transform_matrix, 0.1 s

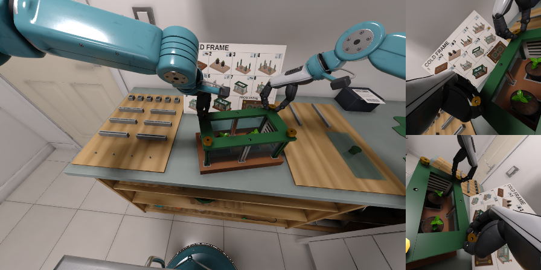R 589 -189 974, 0 -1 -100, 49 87 -1, 18, tips 15 29 124, 24 59 125, 7 64 125. L 533 43 973, 0 0 -100, -99 15 0, 17, tips 16 -30 124, 24 -64 125, 6 -62 125. Base. Head 6 49. Camera 190 8 1256, 66 7 -75, 10 -100 0
right matrix: -0.870 0.493 -0.004 0.589 0.493 0.870 -0.011 -0.189 -0.002 -0.011 -1.000 0.974; gripper: 0.018; thumb: 0.015 0.029 0.124; index: 0.024 0.059 0.125; middle: 0.007 0.064 0.125
left matrix: -0.146 -0.989 -0.003 0.533 -0.989 0.146 -0.002 0.043 0.002 0.003 -1.000 0.973; gripper: 0.017; thumb: 0.016 -0.030 0.124; index: 0.024 -0.064 0.125; middle: 0.006 -0.062 0.125
base: 0.000 0.000 0.000
head: 0.100 0.851

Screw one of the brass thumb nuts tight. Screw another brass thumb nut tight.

right matrix: -0.615 0.788 0.002 0.588 0.788 0.615 -0.001 -0.189 -0.002 0.001 -1.000 0.975; gripper: 0.002; thumb: 0.016 0.041 0.121; index: 0.023 0.055 0.123; middle: 0.006 0.057 0.123
left matrix: -0.521 -0.853 -0.005 0.533 -0.853 0.521 -0.009 0.044 0.010 -0.001 -1.000 0.973; gripper: 0.003; thumb: 0.016 -0.042 0.121; index: 0.023 -0.055 0.123; middle: 0.006 -0.057 0.123
head: 0.102 0.848
